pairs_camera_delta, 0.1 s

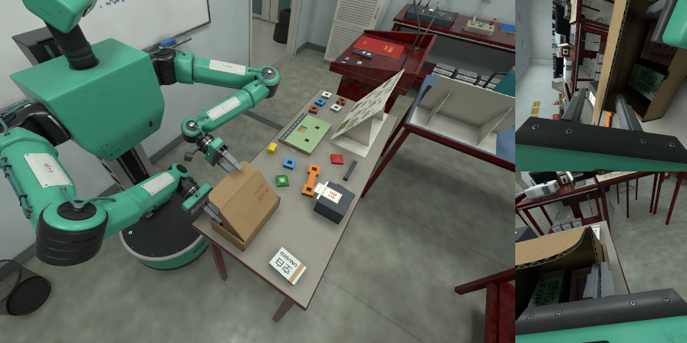R -129 161 783, 73 68 -3, -60 63 -49, 2. L -74 -3 805, 74 67 1, -36 39 85, 48. Base. Camera 826, 3 -62 -78

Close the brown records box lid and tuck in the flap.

R: position x=+0 y=+0 z=+0 rotation rx=+0.1 ry=+0.0 rz=-0.1 grip=+1 | L: position x=-10 y=-9 z=-7 rotation rx=+5.2 ry=-5.8 rz=+4.8 | base forward=+0 left=+0 turn_left=+0.0
